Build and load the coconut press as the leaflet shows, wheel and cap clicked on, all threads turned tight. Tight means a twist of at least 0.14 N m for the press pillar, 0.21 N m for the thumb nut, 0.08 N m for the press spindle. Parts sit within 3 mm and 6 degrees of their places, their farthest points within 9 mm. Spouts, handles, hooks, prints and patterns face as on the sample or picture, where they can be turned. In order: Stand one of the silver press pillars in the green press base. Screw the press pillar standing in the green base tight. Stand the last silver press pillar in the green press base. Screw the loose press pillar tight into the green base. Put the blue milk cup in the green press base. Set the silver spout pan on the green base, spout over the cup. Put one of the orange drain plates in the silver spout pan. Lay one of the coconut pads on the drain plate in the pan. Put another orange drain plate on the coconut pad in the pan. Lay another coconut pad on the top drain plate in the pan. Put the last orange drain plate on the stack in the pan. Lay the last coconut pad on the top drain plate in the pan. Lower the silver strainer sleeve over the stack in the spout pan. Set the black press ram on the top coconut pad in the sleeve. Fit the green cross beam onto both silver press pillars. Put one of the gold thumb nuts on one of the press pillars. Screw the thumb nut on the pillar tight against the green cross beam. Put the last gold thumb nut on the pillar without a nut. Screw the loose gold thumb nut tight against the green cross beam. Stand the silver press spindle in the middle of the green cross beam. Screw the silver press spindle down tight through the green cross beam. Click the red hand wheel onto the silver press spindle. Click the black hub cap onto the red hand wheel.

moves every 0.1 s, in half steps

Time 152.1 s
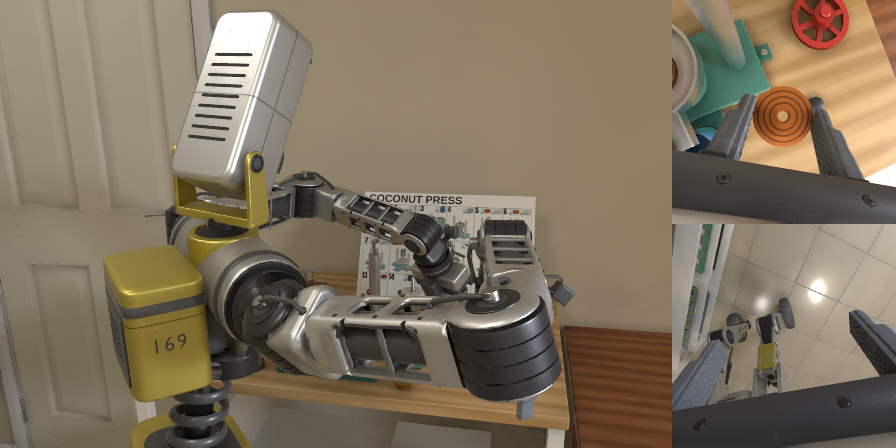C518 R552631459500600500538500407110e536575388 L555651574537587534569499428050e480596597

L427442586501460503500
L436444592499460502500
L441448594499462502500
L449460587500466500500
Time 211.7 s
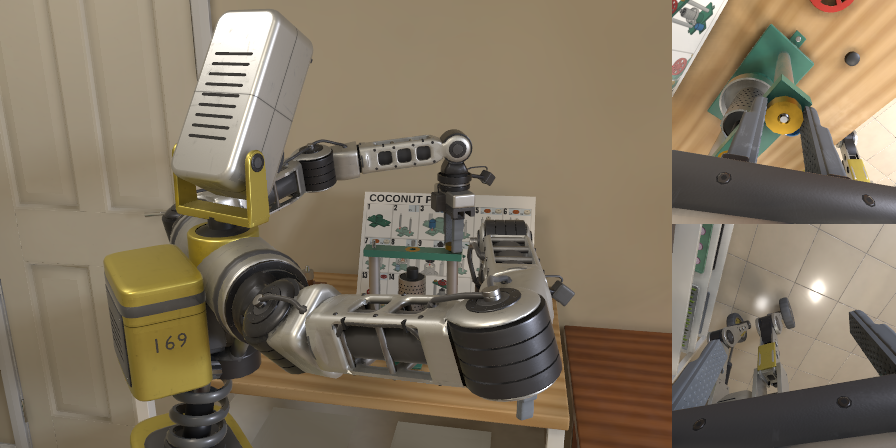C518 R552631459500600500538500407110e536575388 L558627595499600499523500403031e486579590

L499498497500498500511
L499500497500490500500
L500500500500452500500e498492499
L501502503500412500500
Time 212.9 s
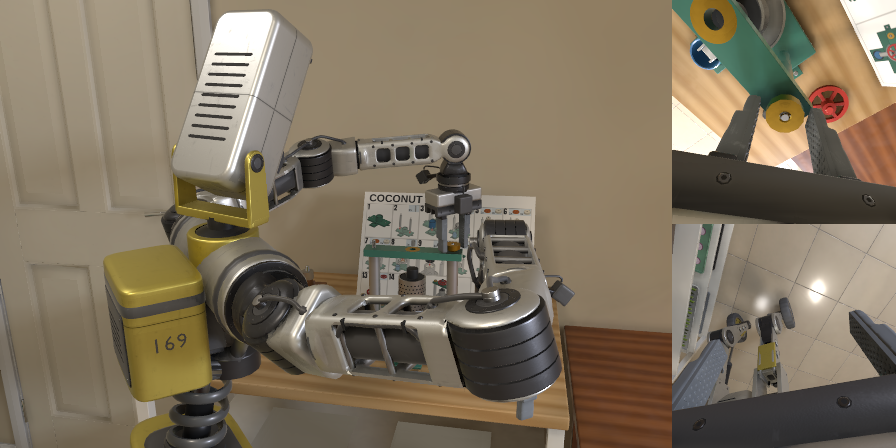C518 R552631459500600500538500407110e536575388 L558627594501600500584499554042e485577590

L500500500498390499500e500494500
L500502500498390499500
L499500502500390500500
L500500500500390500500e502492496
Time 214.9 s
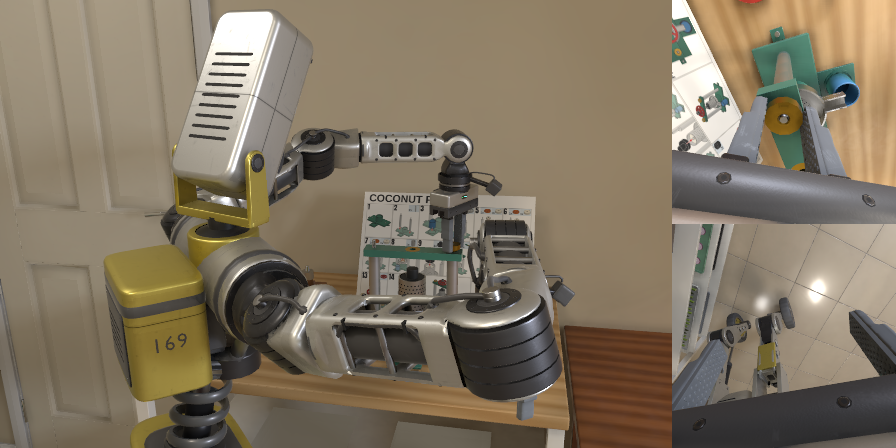C518 R552632459500600500538500407110e536575388 L558627595499600500425500434031e486572587

L498500499500608500500
L500500500500612500500e498504504
L500500500500612500500
L500500500500612500500
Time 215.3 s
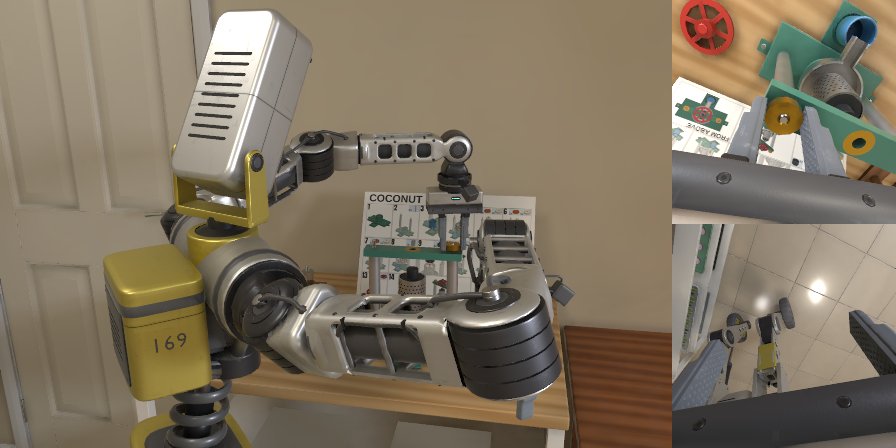C518 R552631459500600500538500407110e536575388 L558627594500600501401499511031e486573588

L500500500500612500500e497504503
L500500500500610500500
L500500500500610500500
L500500500500612500500e498504504
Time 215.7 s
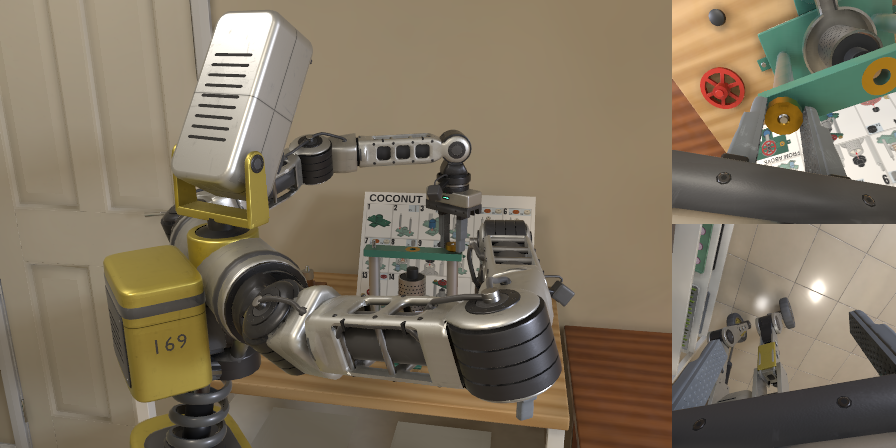C518 R552631459500600500538500407110e536575388 L558627595500600501442500581031e486575589

L501500498500612500500
L501500498500610500500
L503500499500610500500e499504502
L501498498500612500500
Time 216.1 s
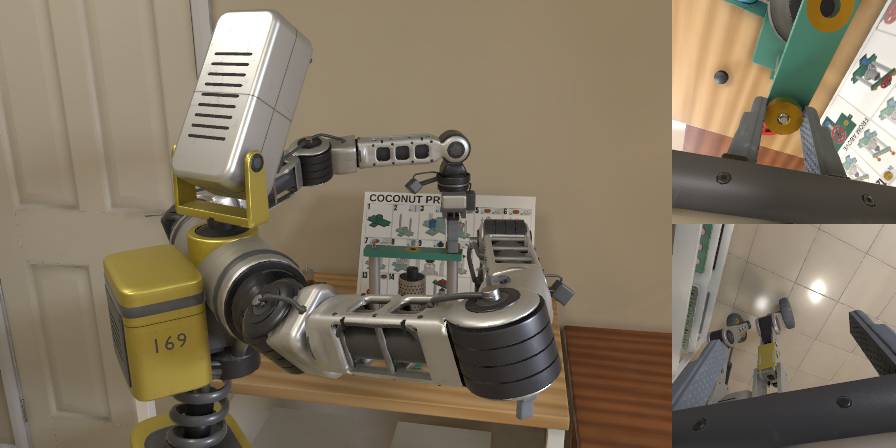C518 R552631459500600500538500407110e536575388 L558627595501600500521500598031e485576589

L501498498500612500500
L502498496500612500500e500506500
L502498496500612500500
L502498496500612500500e501502498
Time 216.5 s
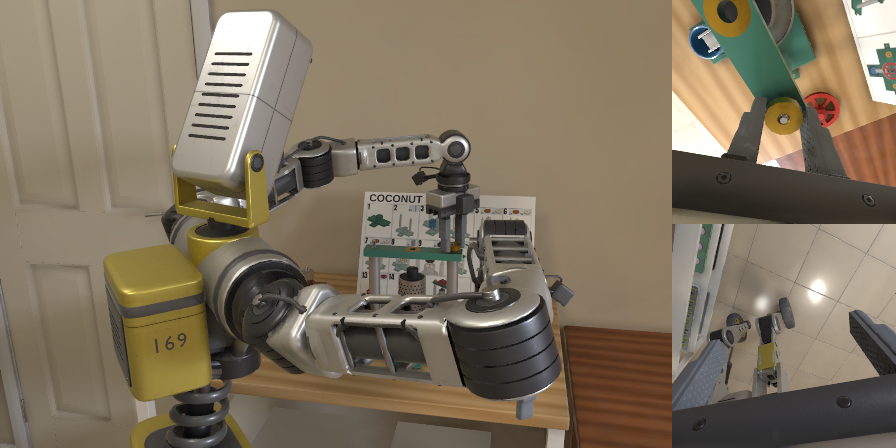C518 R552631459500600500538500407110e536575388 L558627595500600500587500550031e485577590

L502498496500612500500
L502498496500612500500
L500498496500610500500e498502499
L500498496500610500500
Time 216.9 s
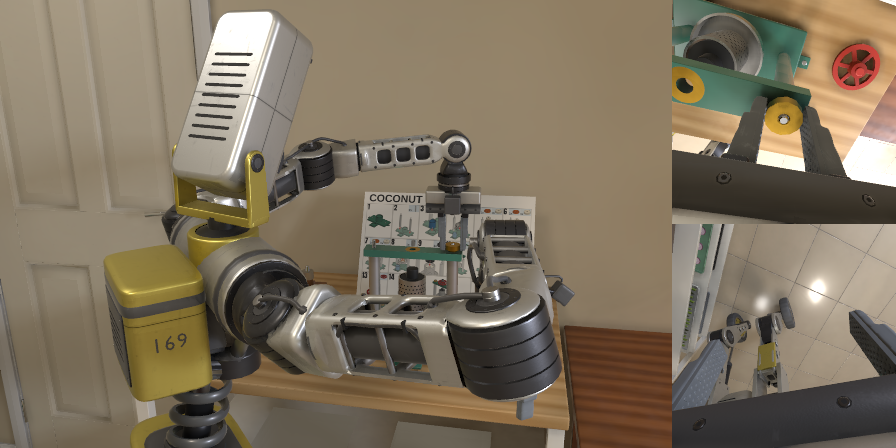C518 R552632459500600500538500407110e536575388 L558627595500600499595500469031e486578590

L500498496500612500500
L500498496500612500500e501500498
L500498496500612500500
L499498497500604500500
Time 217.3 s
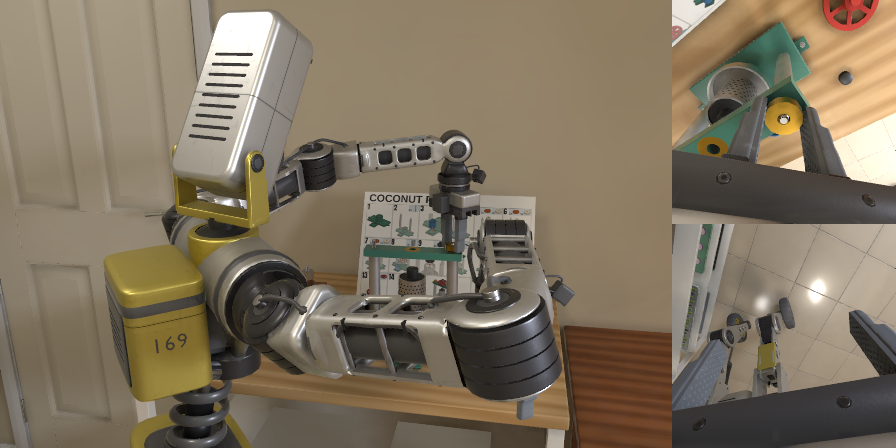C518 R552631459500600500538500407110e536575388 L558627595499600499541500409031e486579589

L499498497500566500500
hold
hold
L499498497500500500500
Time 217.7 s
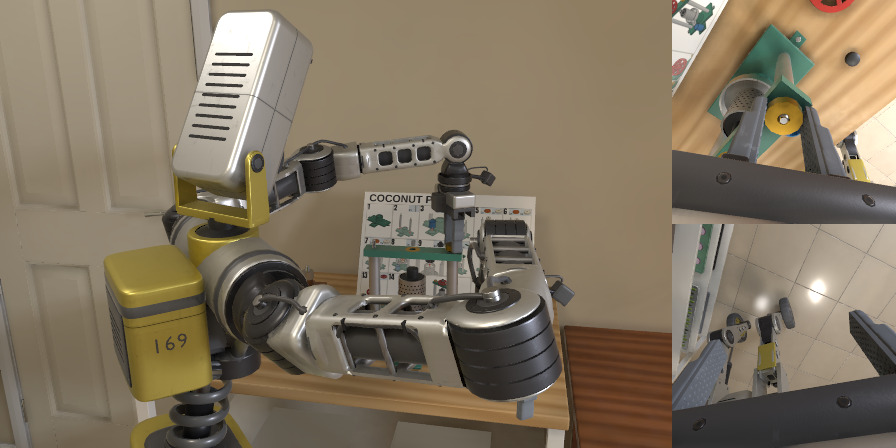C518 R552631459500600500538500407110e536575388 L558627595499600499523500403031e487579589

L499498497500500500511
L499498497500498500500
L498500499500490500500
L500502500500452500500
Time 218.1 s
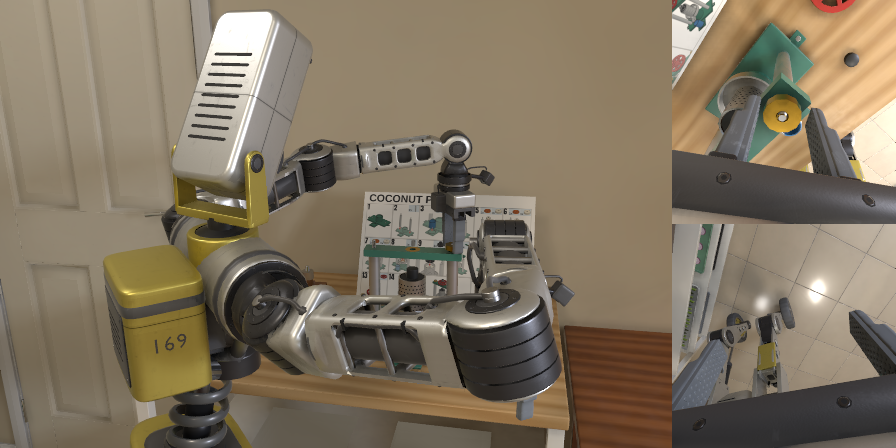C518 R552631459500600500538500407110e536575388 L558627594499600499530500405042e486579589

L500502500500410500500e500494500
L500500500500392500500
L500498500500390500500
L500500500500390500500e497494501
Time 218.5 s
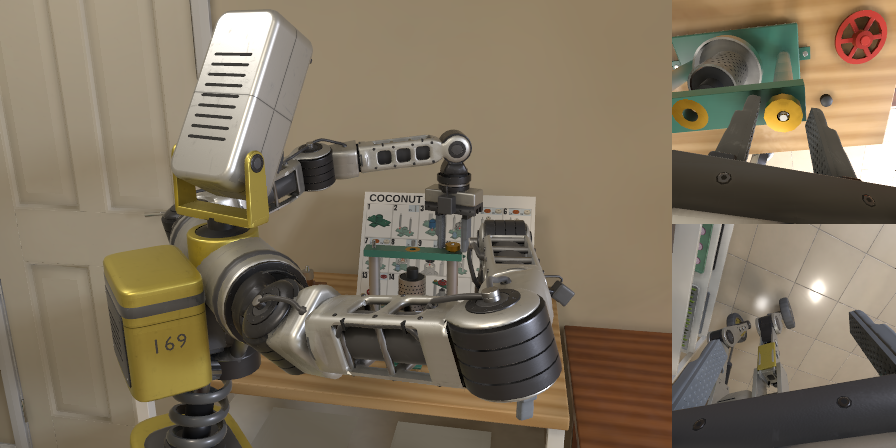C518 R552631459500600500538500407110e536575388 L558627594500600499589500455042e486579590

L500502500500390500500
L500500500500390500500
L500500500500390500500e498494499
L500500500500390500500
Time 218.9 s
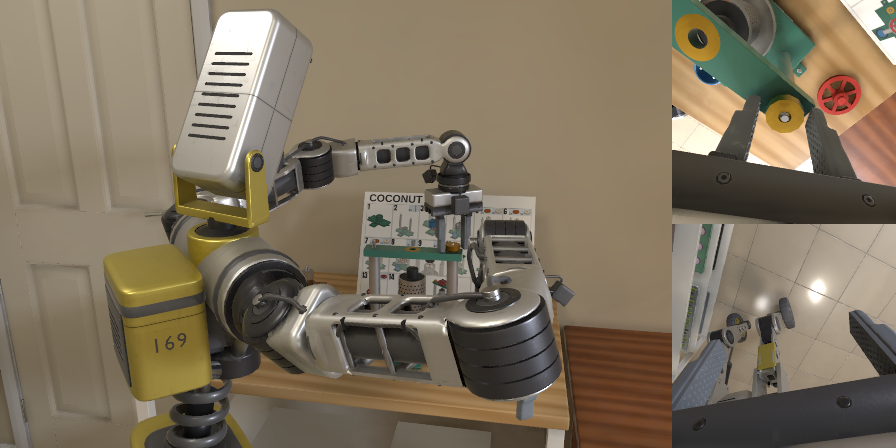C518 R552632459500600500538500407110e536575388 L558627594500600500594500535042e486578590

L500500500500390500500
L500500500498390499500e498492499
L499500502500390500500
L500498500500390500500
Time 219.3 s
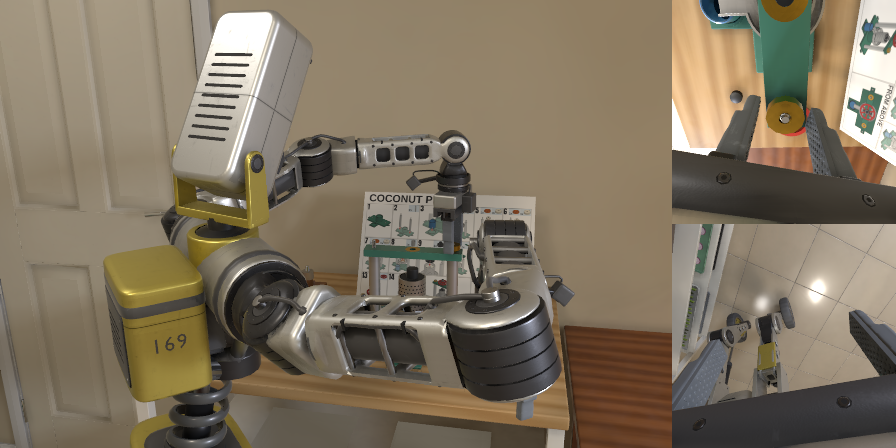C518 R552631459500600500538500407110e536575388 L558627594501600500537500593042e485576590

L500500500500396500479
L500500500500434500500e501492498
L500500500500482500500
L501500498500542500500
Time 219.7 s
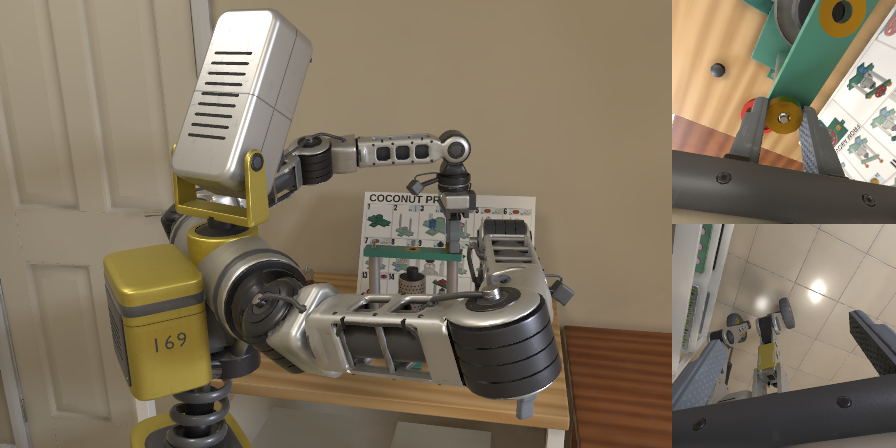C518 R552631459500600500538500407110e536575388 L558627595501600501504499600029e485575589

L501500498500588500500
L501500498500608500500
L501500498500612500500e500502500
L501500498500614500500
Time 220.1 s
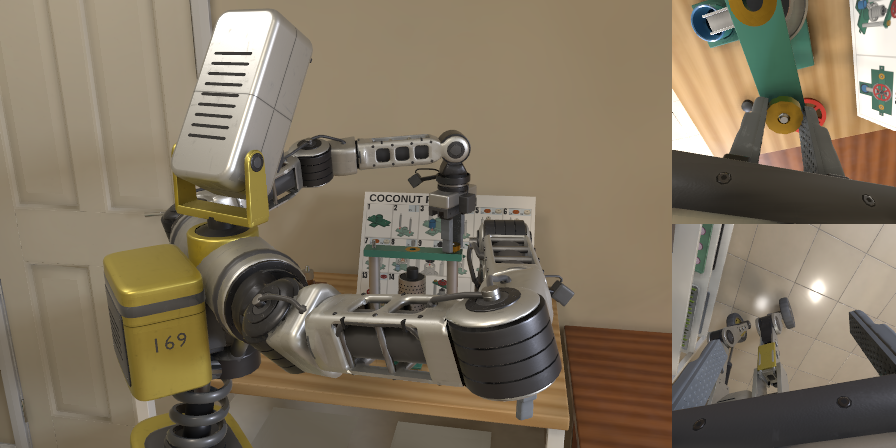C518 R552631459500600500538500407110e536575388 L558627595501600500574499567029e485577590

L501500498500612500500
L501500498500612500500
L499500497500612500500e500502500
L499500497500612500500
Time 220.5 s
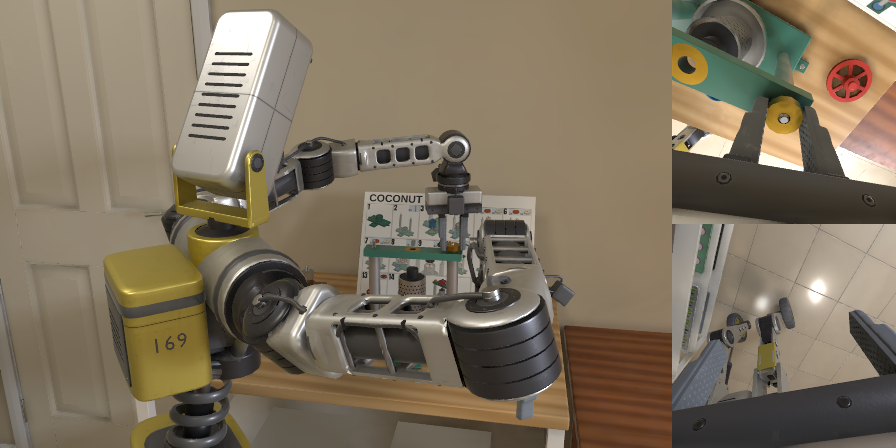C518 R552632459500600500538500407110e536575388 L558627595500600499599500490029e486578590

L499500497500612500500
L499500497500610500500e503502499
L499500497500610500500
L499500497500612500500
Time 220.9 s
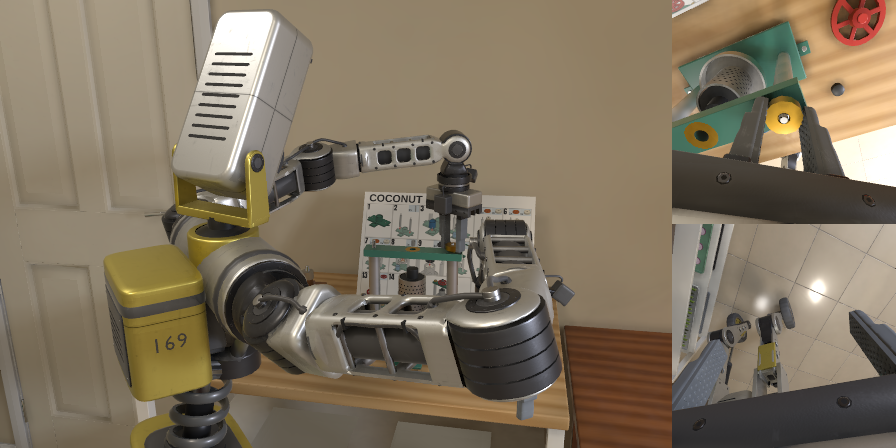C518 R552631459500600500538500407110e536575388 L558627595500600499559500419029e486579590

L499500497500604500500
L499500497500566500500
hold
hold
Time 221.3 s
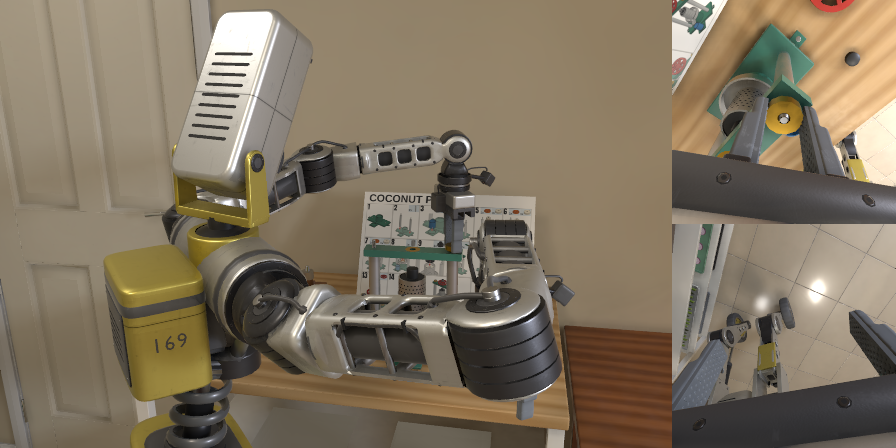C518 R552631459500600500538500407110e536575388 L558627595499600499523499403029e486580590

L499500497500500500500
L499500497500500500513
L499500497500498500500e498492499
L500500500500490500500
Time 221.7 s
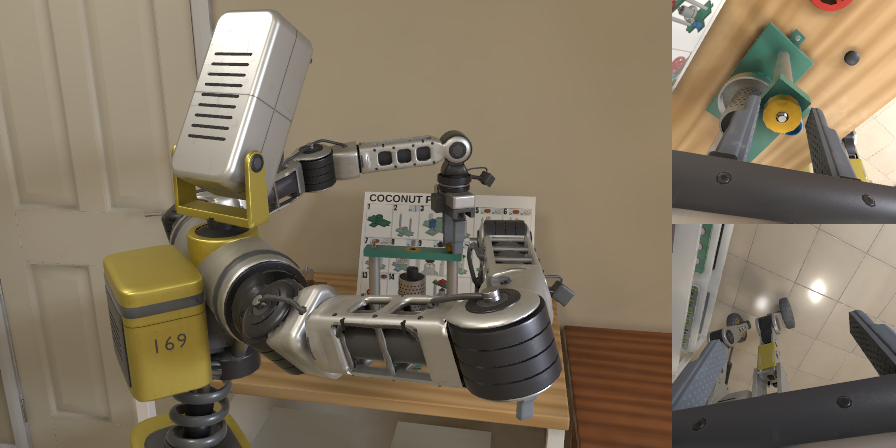C518 R552631459500600500538500407110e536575388 L558627594499600499524500403042e486579589

L502500501500454500500
L500500500500416500500
L500500500500400500500
L500500500500398500500e496492500
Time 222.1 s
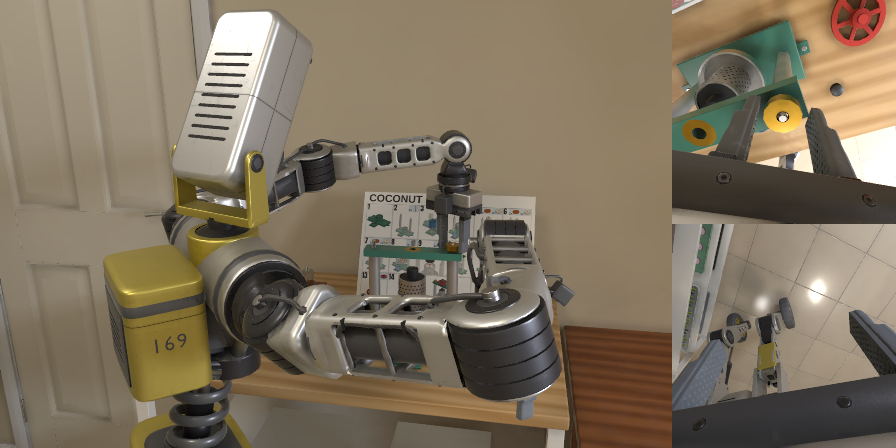C518 R552631459500600500538500407110e536575388 L558627594500600499575499434042e486579590

L500500500500398500500
L500498500500396500500
L500500500500396500500
L500502500500398500500e497494501
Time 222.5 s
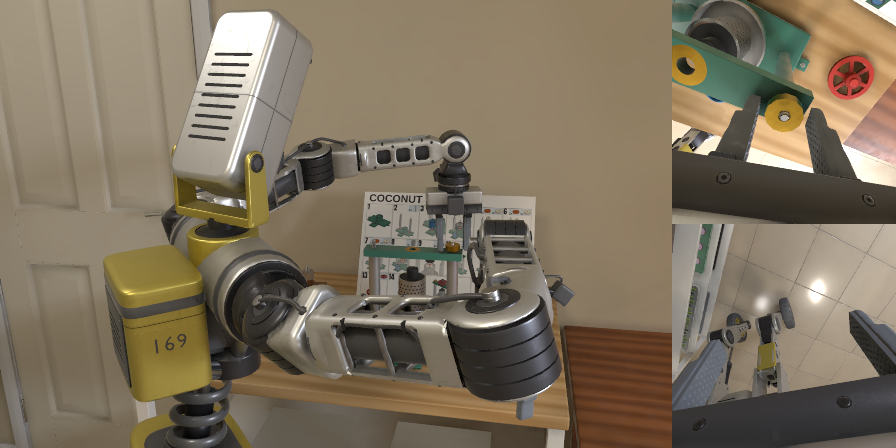C518 R552631459500600500538500407110e536575388 L558627594501600499600500506042e486578590

L500500500500398500500
L499498502500396500500
L499500502500396500500e498494499
L500500500500396500500
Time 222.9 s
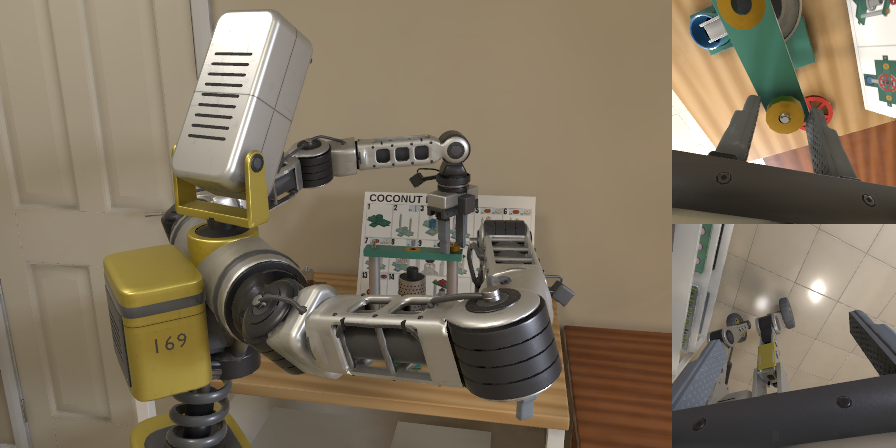C518 R552632459500600500538500407110e536575388 L558627594501600500567499574042e485577590

L501500498500398500500
L500500500500398500500e501494498
L500500500498396499500
L500500500498404499478
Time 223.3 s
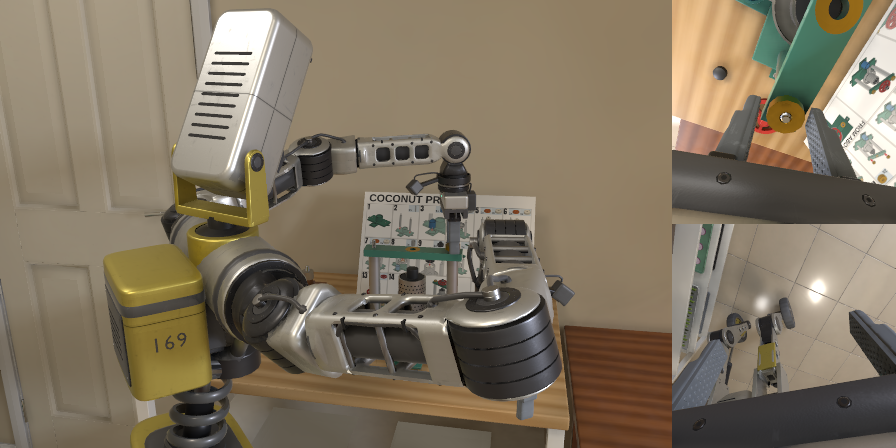C518 R552631459500600500538500407110e536575388 L558627594501600500496500600042e485576590

L500502500500440500500
L500500500500484500500
L501500498500536500500e501496498
L501500498500578500500
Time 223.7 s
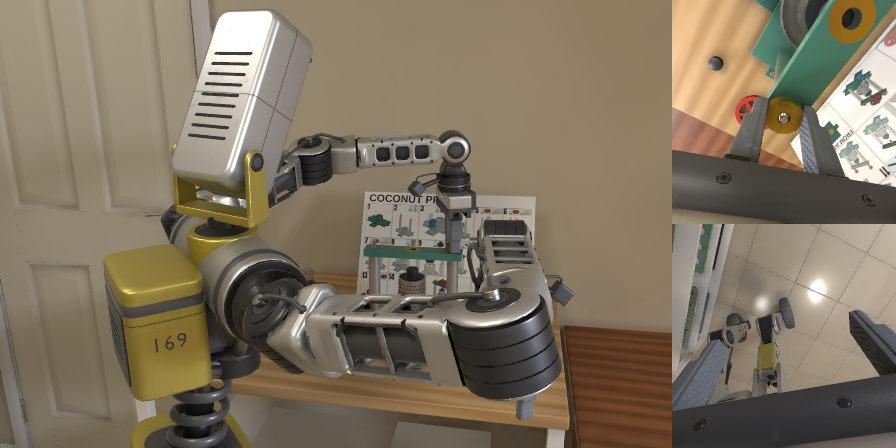C518 R552632459500600500538500407110e536575388 L558627595501600501498499600029e485576590

L501500498500598500500
L501500498500602500500
L501500498500602500500e503502499
L501500498500602500500
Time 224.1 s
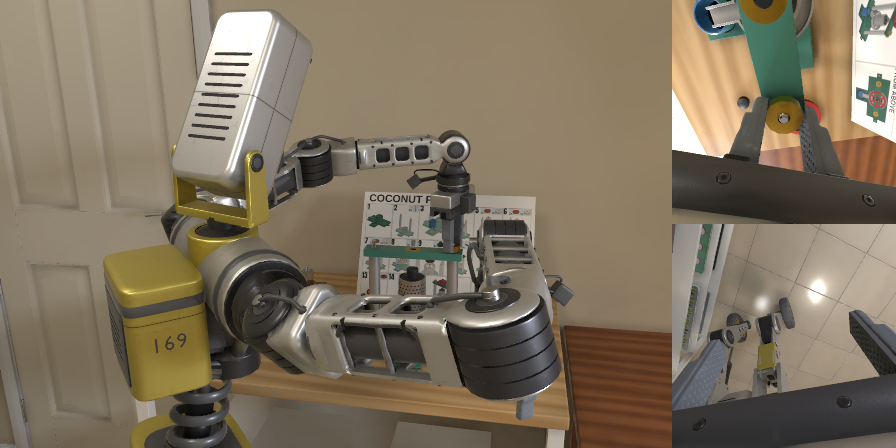C518 R552631459500600500538500407110e536575388 L558627595501600500567500574029e485577590

L501500498500600500500
L501500498500600500500
L501500498500602500500e501500498
L501500498500602500500
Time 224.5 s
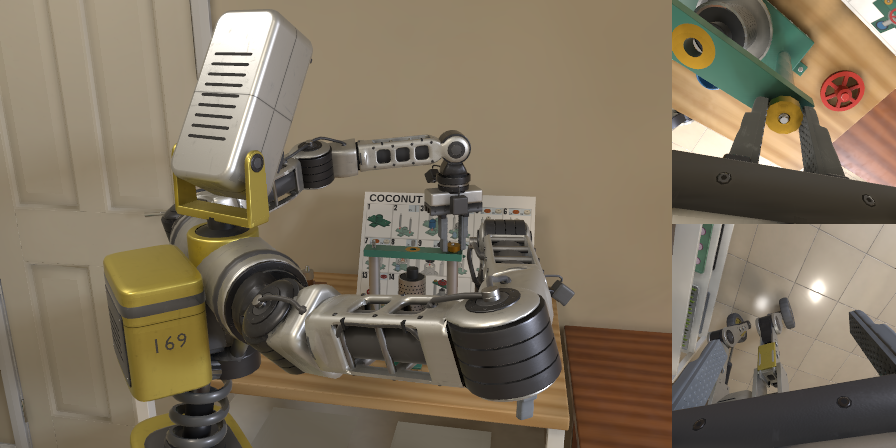C518 R552631459500600500538500407110e536575388 L558627595500600499600500509029e486578590

L499500497500602500500
L499500497501598498500
L501500498501566498500
hold
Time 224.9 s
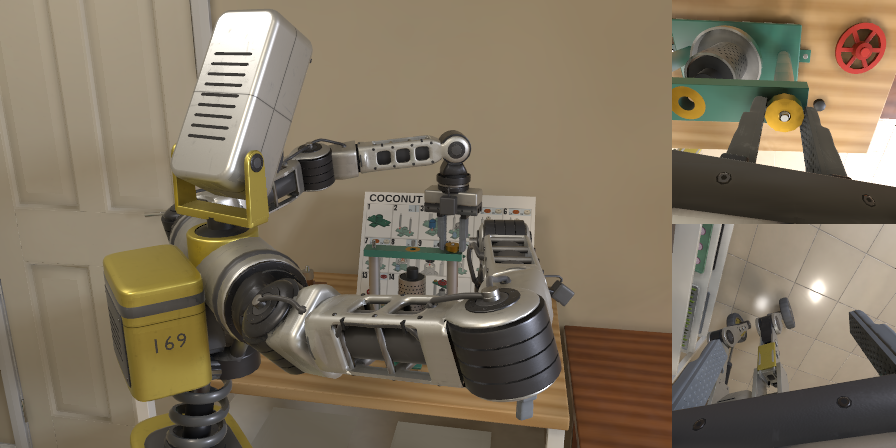C518 R552631459500600500538500407110e536575388 L558627594500600499590499457031e486579590

L502500501500508500500
hold
hold
L500500500500548500500e501494498
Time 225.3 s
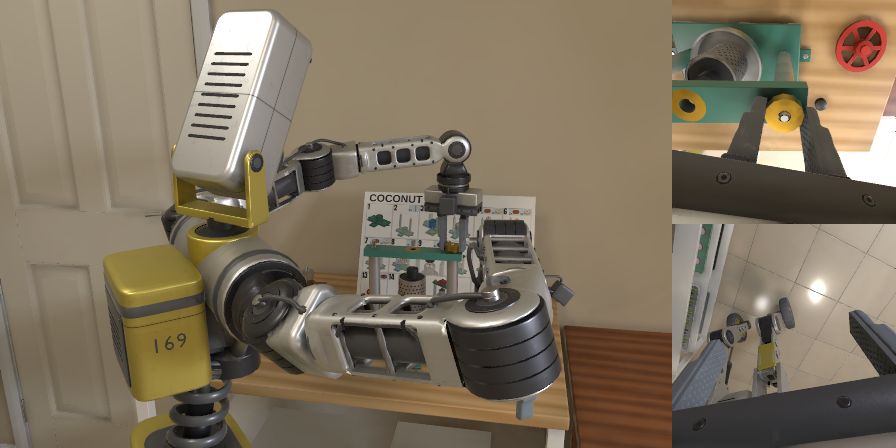C518 R552631459500600500538500407110e536575388 L558627594500600499588500452031e486579590

L500500500500594500500
L502500501501610498500
L503500499501602498500
L501500498500566500500
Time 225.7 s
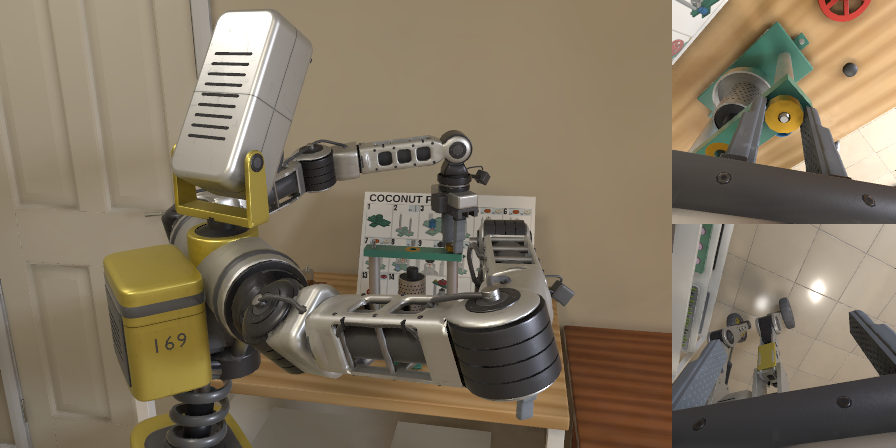C518 R552631459500600500538500407110e536575388 L558627595499600500533500406032e486579590

L501500498498526499500
hold
hold
L501500498500502500512
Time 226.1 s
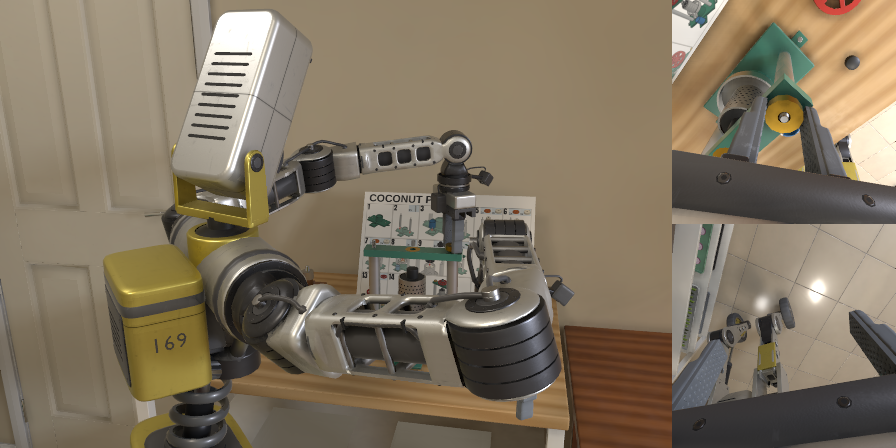C518 R552631459500600500538500407110e536575388 L558627595499600500529500404031e486580590

hold
hold
hold
L499498502
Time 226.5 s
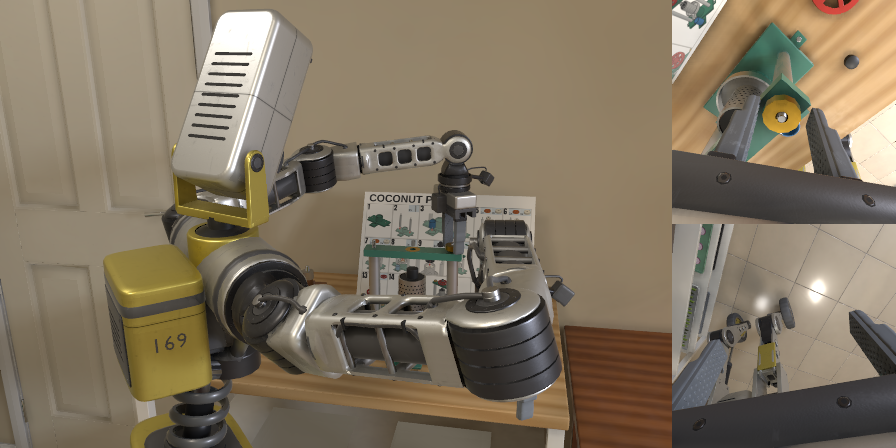C518 R552631459500600500538500407110e536575388 L558627594499600500528500404043e487580589

L500482500
L497466503500498500506
L477462518500490500500e476476514
L452472540500478500500e451478537
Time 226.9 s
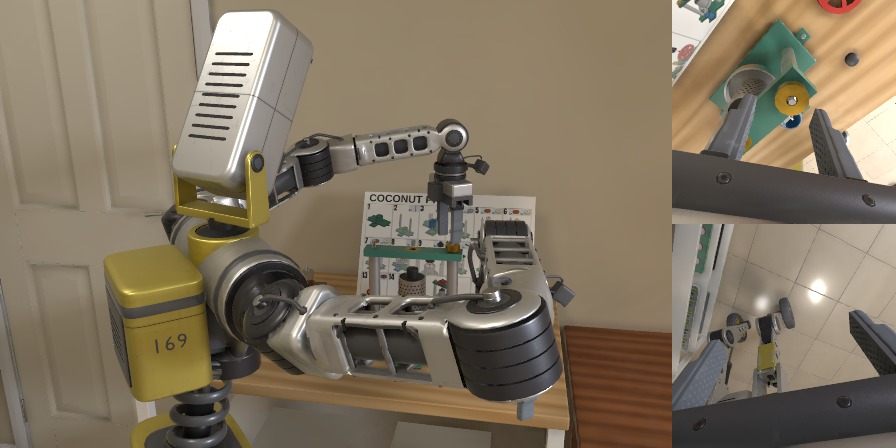C518 R552632458500600500538500407110e536575388 L554621597499600500533500406049e485577590

L426492559500466500500e429492558
L412512571500460500500e410506565
L405522576500458500500e404512560
L405524576500456500500e404514550
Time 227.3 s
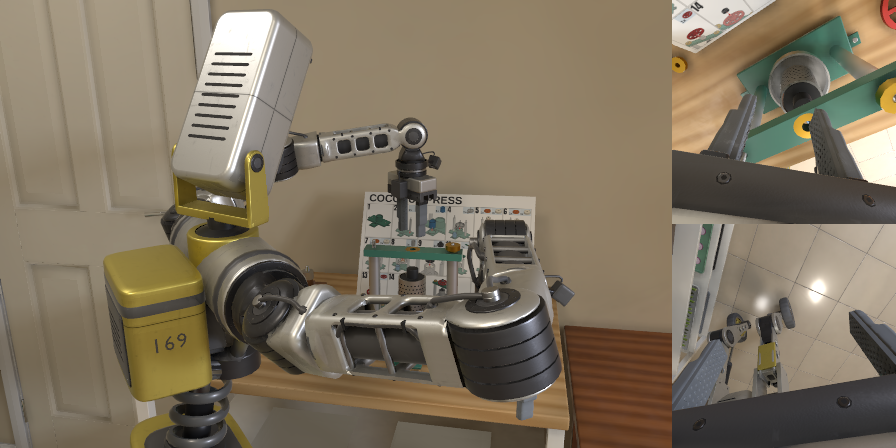C518 R552632459500600500538500407110e536575388 L535623612500600500560500420049e466577603

L406522574500456500500e406516540
L406520574500458500500e412516531
L406522574500458500500e415518524
L406524574500458500500e422518518
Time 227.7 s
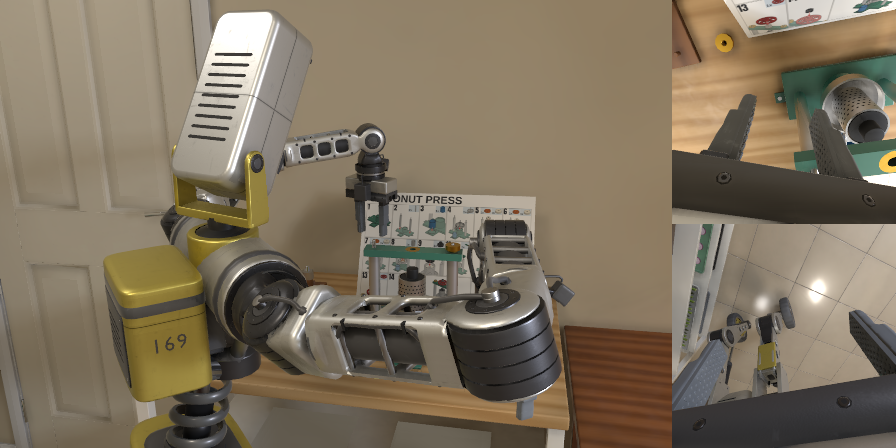C518 R552631459500600500538500407110e536575388 L514628628501600500583499444049e446580610

L409534572499458502500
L416550568499460502500
L433576553500470500500
L452598540502478501500
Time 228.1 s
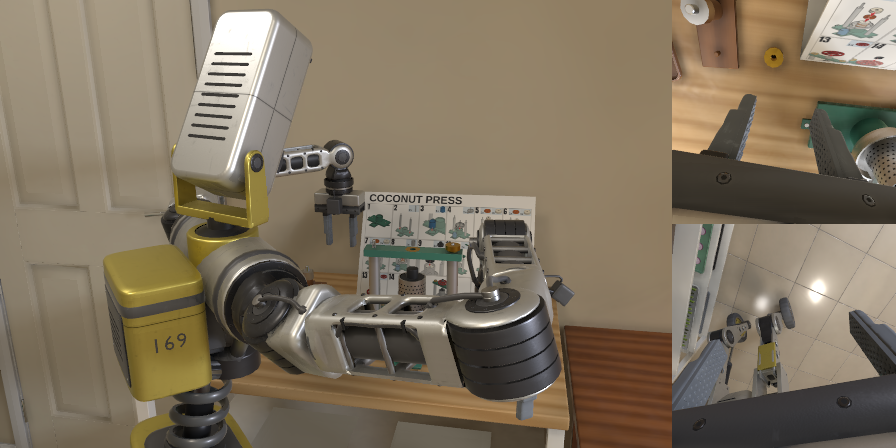C518 R552631459500600500538500407110e536575388 L497642641500600500594499467049e432586612

L473612521502488501500
L490618509500496500500
L499612502e514524504
L502598501e519516502
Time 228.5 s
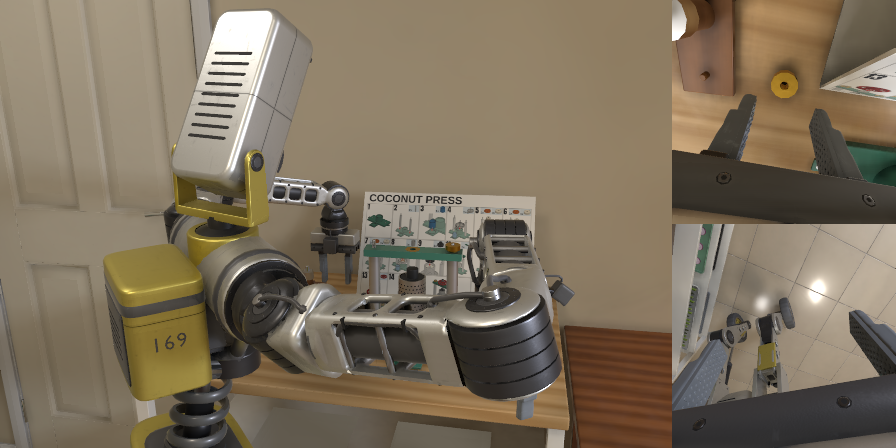C518 R552631459500600500538500407110e536575388 L495666643500600499596500471049e432593612

L500570500
L500546500
L500520500
L500506500
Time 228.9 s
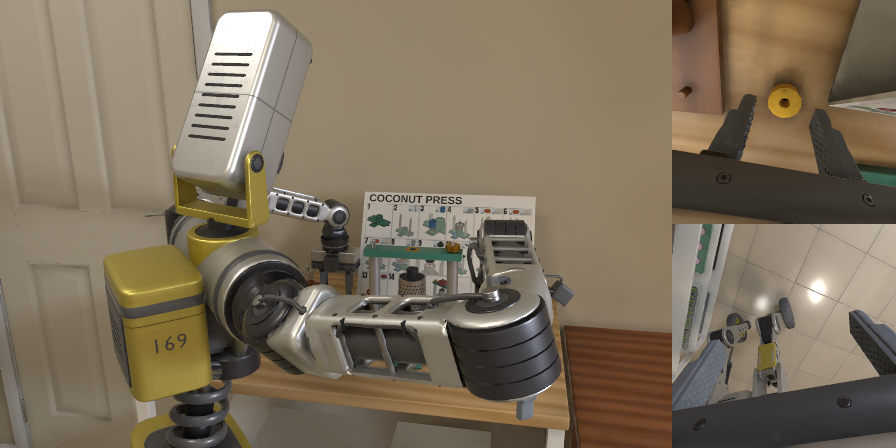C518 R552631459500600500538500407110e536575388 L495675643500600500596500471049e434596612

hold
hold
L502512501
L502524501
L502528501
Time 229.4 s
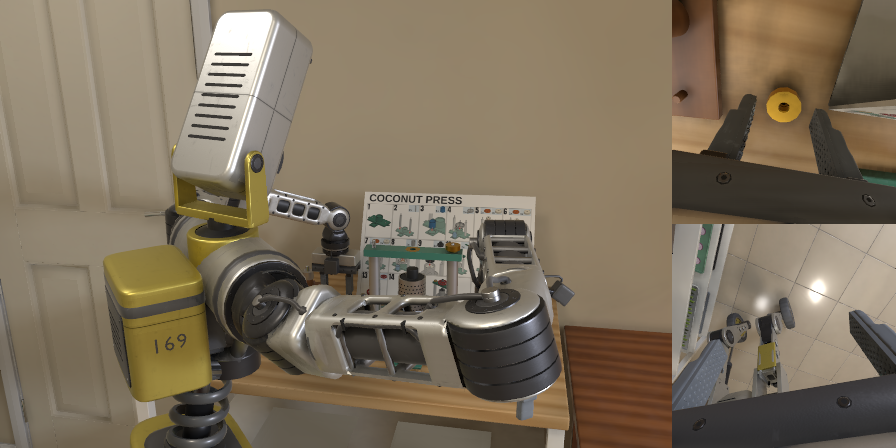C518 R552631459500600500538500407110e536575388 L495678643500600500596500471049e435597612

L502524501
L500514500502500501500
hold
L500500500
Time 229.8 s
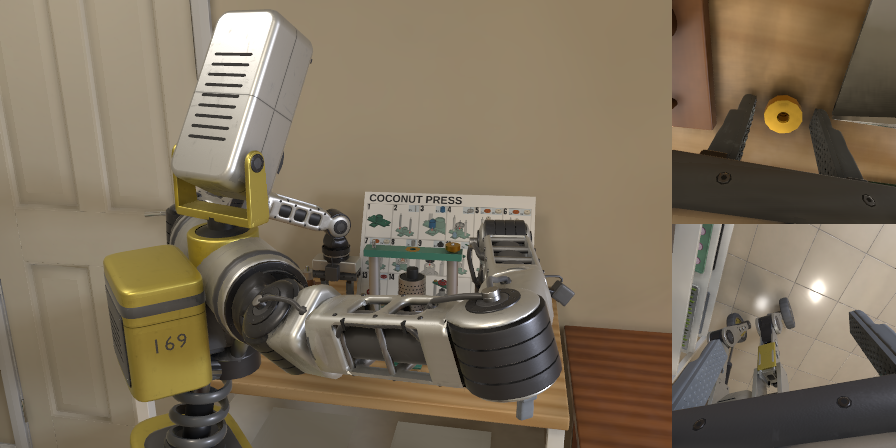C518 R552631459500600500538500407110e536575388 L495681643500600500596500471049e436598612

hold
L499500502500500500472
hold
L500500500
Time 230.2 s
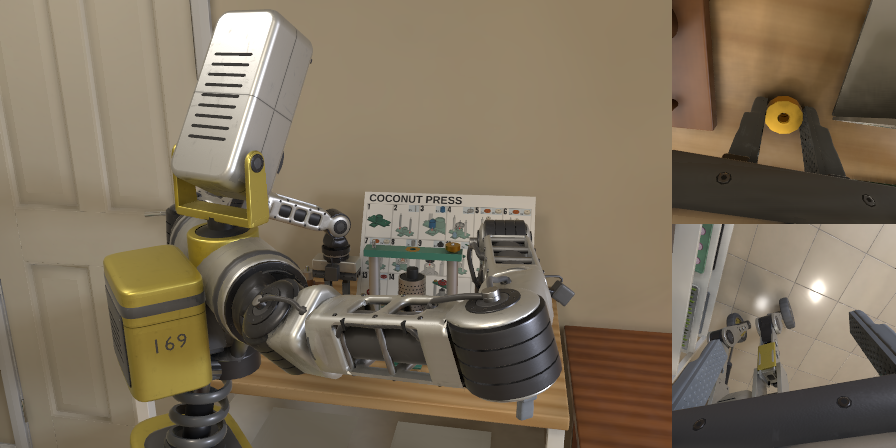C518 R552631459500600500538500407110e536575388 L495681644500600500596500471030e436598612

hold
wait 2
L500482500
L500460500
L500432500
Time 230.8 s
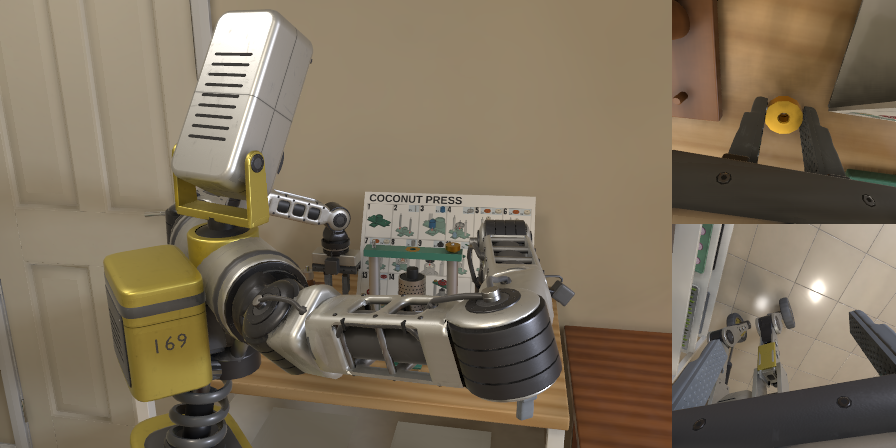C518 R552631459500600500538500407110e536575388 L495675644500600501596500471030e435596612

L502410496500498500500
L506392485500488500500
L514388473500474500500e486468498
L524400456500458500500e498470499
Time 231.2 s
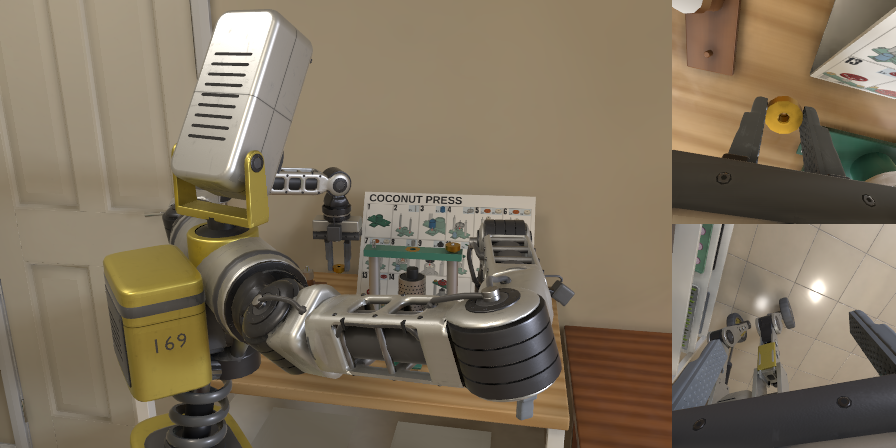C518 R552631459500600500538500407110e536575388 L497652640500600501599500484030e430591612

L533414440497444501500e512472499
L537422431497438501500e521472498
L537426431500436500500
L537428431500434500500
